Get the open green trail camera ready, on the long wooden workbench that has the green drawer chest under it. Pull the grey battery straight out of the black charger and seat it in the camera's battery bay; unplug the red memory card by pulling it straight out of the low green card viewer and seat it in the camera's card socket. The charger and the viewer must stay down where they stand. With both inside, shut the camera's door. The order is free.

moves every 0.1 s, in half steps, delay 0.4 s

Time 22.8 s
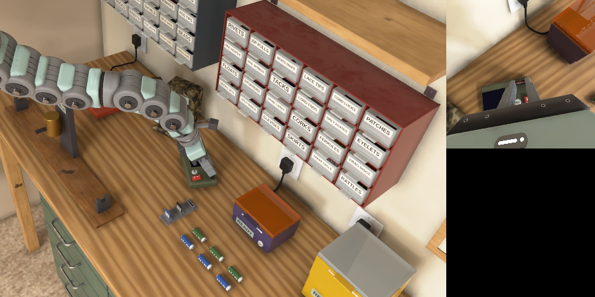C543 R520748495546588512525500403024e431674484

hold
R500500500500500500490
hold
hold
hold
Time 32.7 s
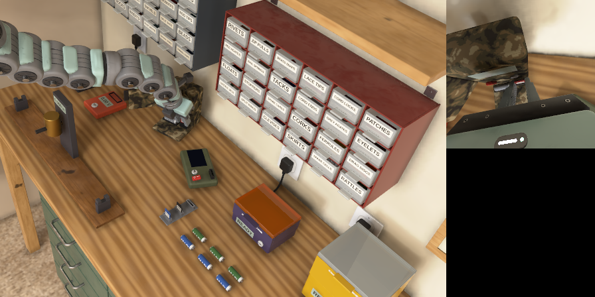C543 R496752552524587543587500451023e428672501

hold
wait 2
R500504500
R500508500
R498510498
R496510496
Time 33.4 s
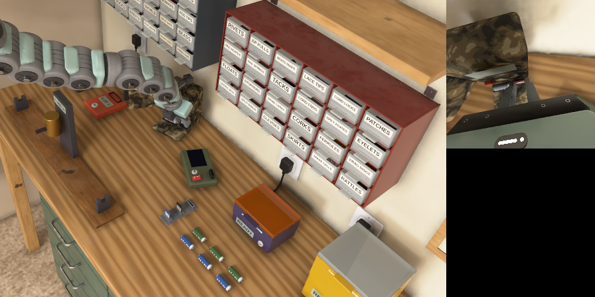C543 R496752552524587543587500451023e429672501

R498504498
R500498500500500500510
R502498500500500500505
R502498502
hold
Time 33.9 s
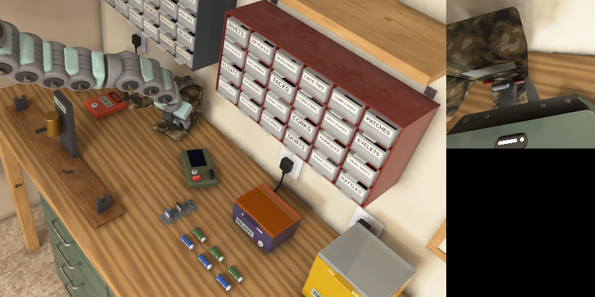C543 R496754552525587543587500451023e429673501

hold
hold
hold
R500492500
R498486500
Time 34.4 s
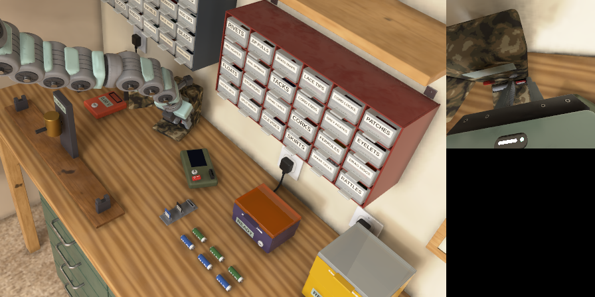C543 R496753552525587543587500451028e429673501

R500486500
R498494500
R500498500
R498500500
R500500500500498502485
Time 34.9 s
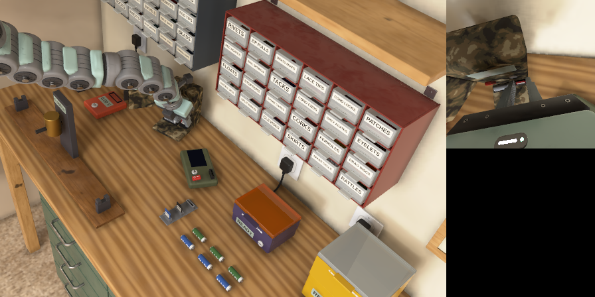C543 R496751552525587543587500450028e428672501

hold
R500500500500500500500
hold
hold
hold
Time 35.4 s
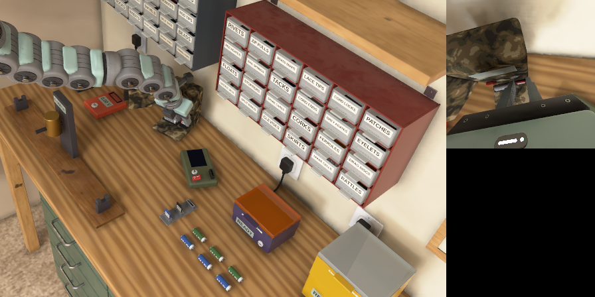C543 R497751552524587543587500451028e429672501

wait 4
R498504500
R496506498
R494512498
R492516497
R490518495
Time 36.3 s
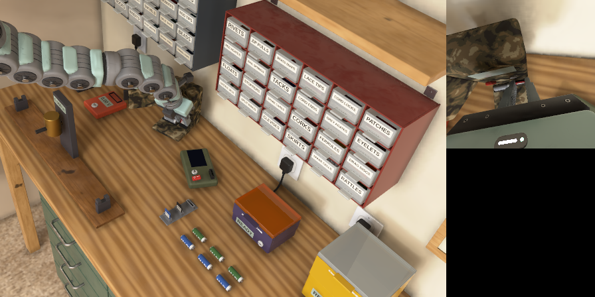C543 R496751552524587543587500451023e428672501

R490520495
hold
hold
hold
hold
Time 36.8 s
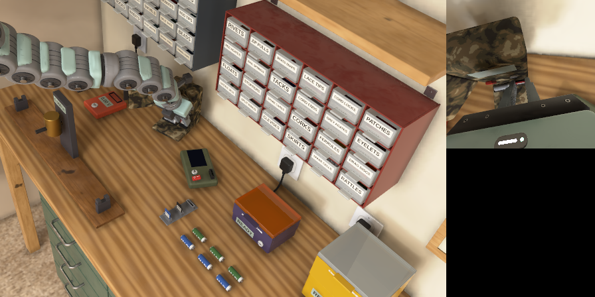C543 R496751552525586544587500451023e426674501

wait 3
R496512496
R498506498
R498500498
R500496500
hold
hold
R500498500500500500500
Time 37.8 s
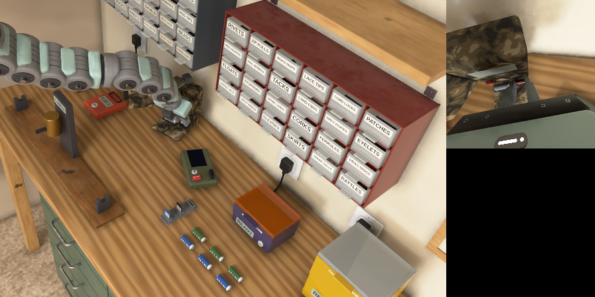C543 R496751552525586544587500451023e427673501

R500498500
hold
hold
hold
hold
hold
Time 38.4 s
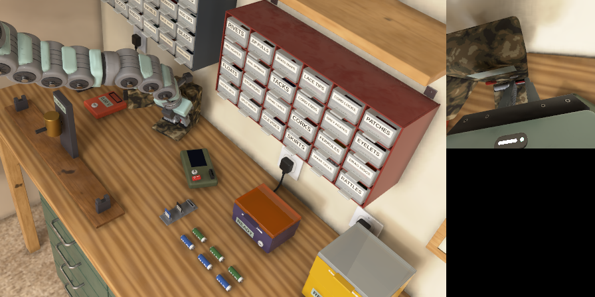C543 R496751552524587543587500451023e428672501

R502498500
hold
hold
R500498500
hold
hold
R500502500
R500504500500500500510
R500504500500500500508
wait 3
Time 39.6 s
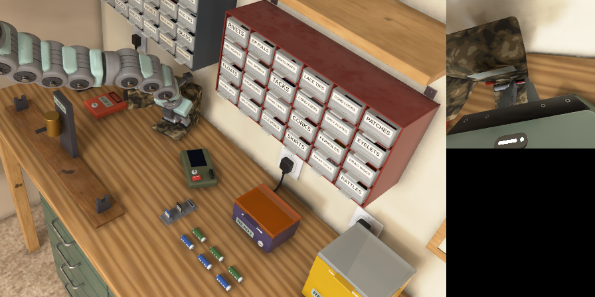C543 R496751552524587543587500451023e428672501

hold
hold
hold
hold
hold
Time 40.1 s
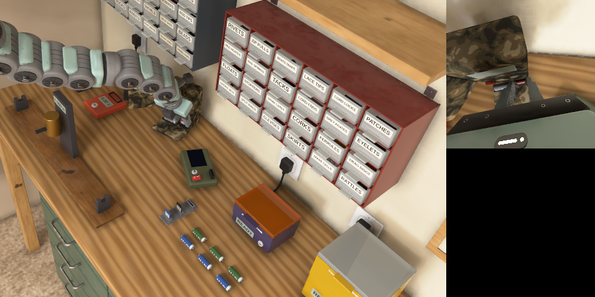C543 R496751552524587543587500451031e428672501

R498502500
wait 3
R500494500
R500488498
R495478492
R491468485500500500491
R476460478
R452462475500500500483
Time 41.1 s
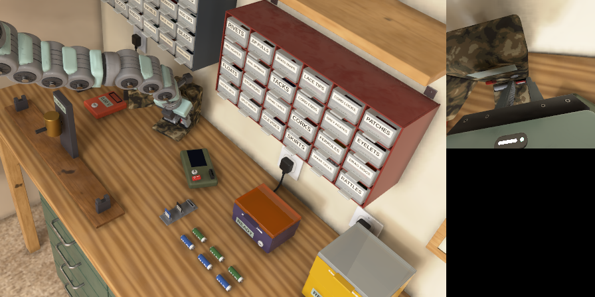C543 R496751552524587543587500451031e427672501

R423472485e413510524
R408476496500500500477
R396480509
R393482513500500500488
R393482523
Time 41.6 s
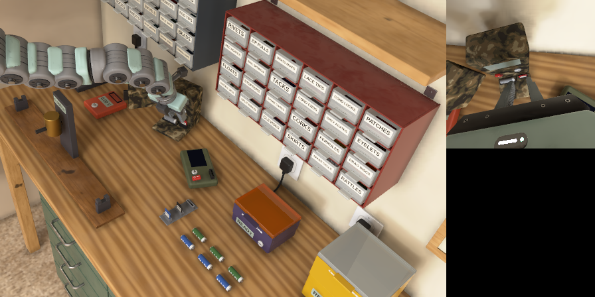C543 R488742547525587543587500451026e413674504

R396480529
R398480537
R407478546e414480532
R430478561
R459476569
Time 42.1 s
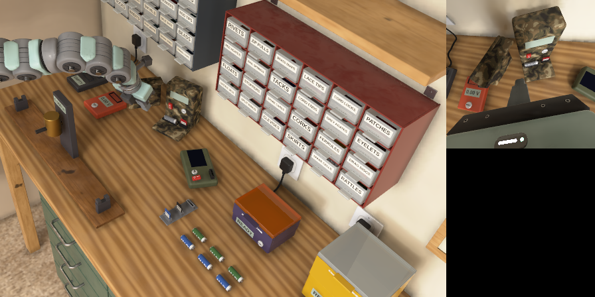C543 R460736550525586544587500451000e385675511

R488482557
R503490538
R505496518
R502498506
hold
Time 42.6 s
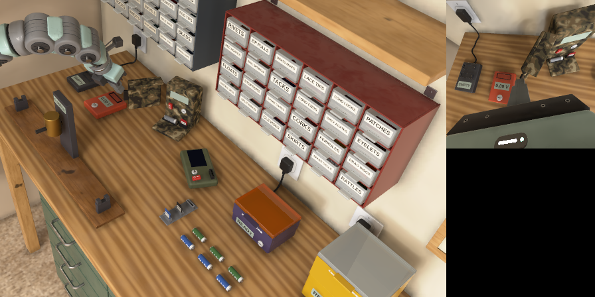C543 R443730564525587543587500451000e371670519

hold
hold
hold
hold
R500504506
R501510512
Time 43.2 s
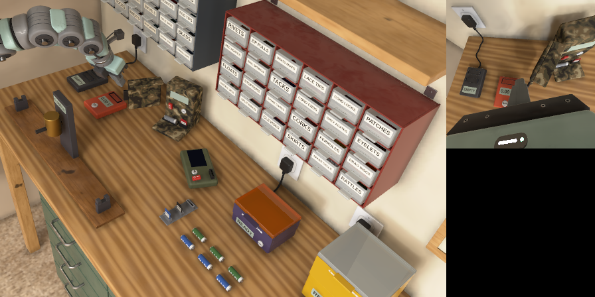C543 R443729567525587543587500451000e372670520

R505524518
R509536519
R511536513
R512526499
R511514481
R508506463
R513502449
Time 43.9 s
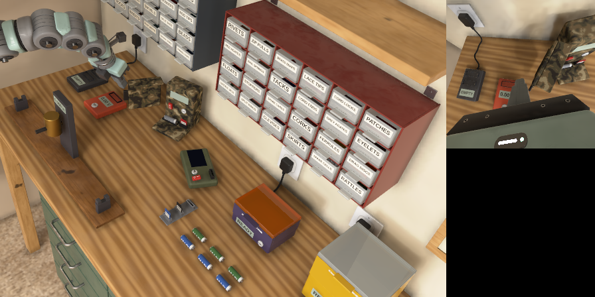C543 R445735571524587543587500451000e375672521

R516502441
R522500436
R528500436500500502500e524506472
R536502437e532504474
R542500439
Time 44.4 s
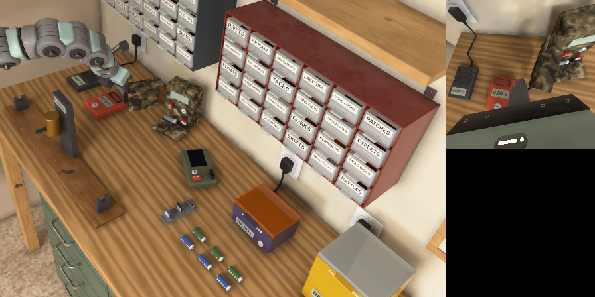C543 R448738563525587544587500451000e377675516

R548500445
R555500452
R564500462
R566500468
R573498477
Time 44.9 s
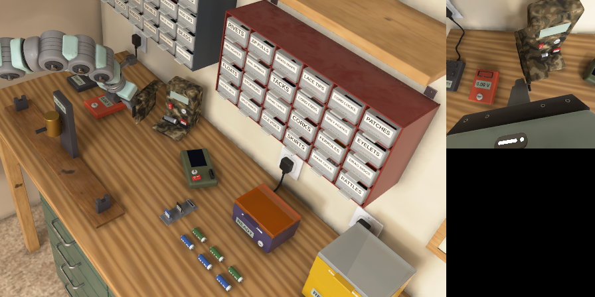C543 R457738546524587544587500451000e386677508

R571498485
R564498496
R558498502
R547500507
R539500509
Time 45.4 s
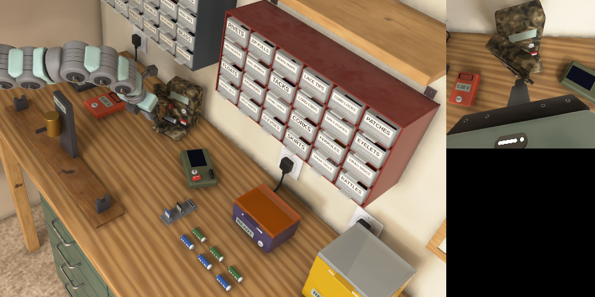C543 R474738538524587544587501451000e404676501

R533498510
R527500510
R523500511
R519498511
R517498511
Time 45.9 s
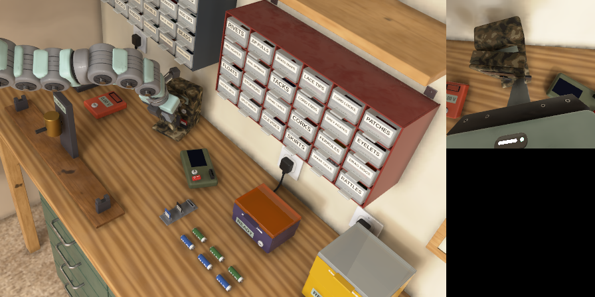C543 R488738539524587544587501451000e416674500

R513502509
R511502507
R508498503
hold
R502498500
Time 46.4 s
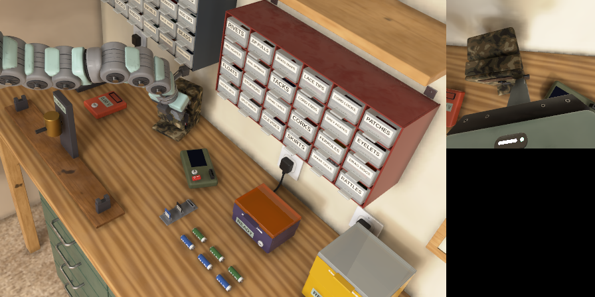C543 R493738542524587544587500451000e422672500

hold
hold
R498498496500500500510
R495496490500500500540
R489490483
R482480477500500500540
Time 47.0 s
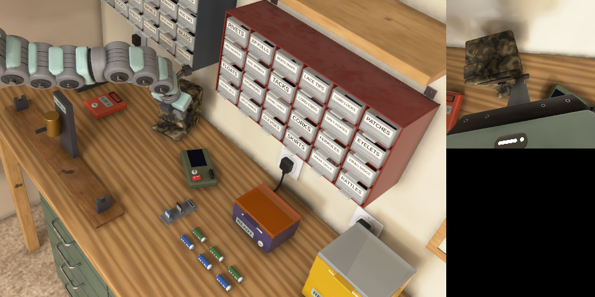C543 R495738543524587544587500451000e423671500

R474464474500500500540e474494506
R476448474500500500540
R477444480500500502540
R481446481500500500540
R483460487500498502540
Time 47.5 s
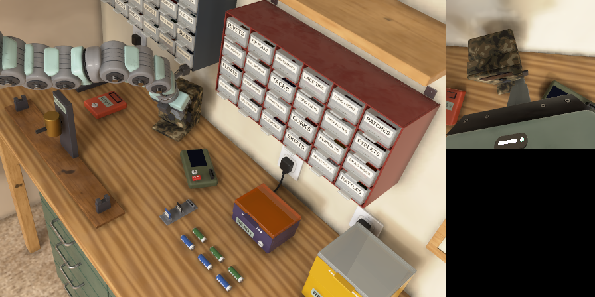C543 R492734539525587544587500451007e418671499

R487476493498498502540
R496488498500500502537
R498498500
R500500500500500500500
R500500500
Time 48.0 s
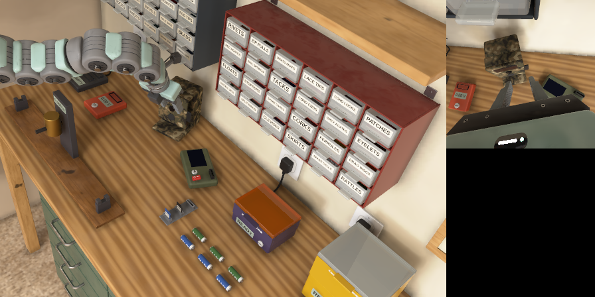C543 R487721533525586544587500451052e415668500

hold
hold
hold
hold
hold
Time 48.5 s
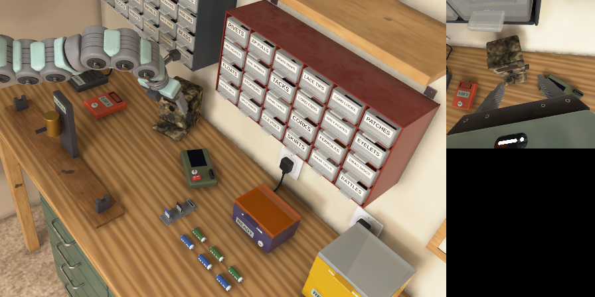C543 R486720533525586544587500451085e415668500

hold
hold
hold
hold
hold
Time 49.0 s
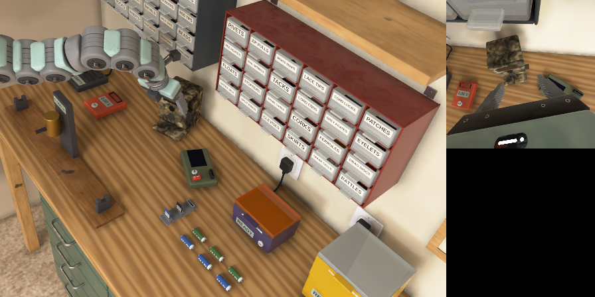C543 R486720533525586544587500451085e415668500

hold
hold
hold
hold
hold
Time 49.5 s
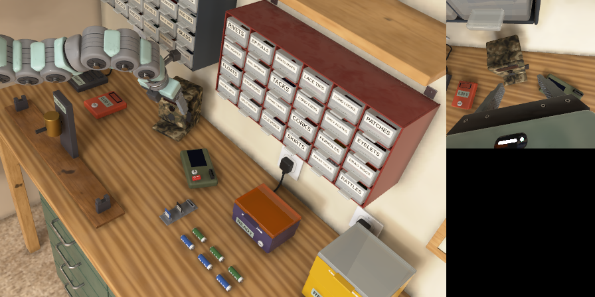C543 R486720533525586544587500451085e415668500

done
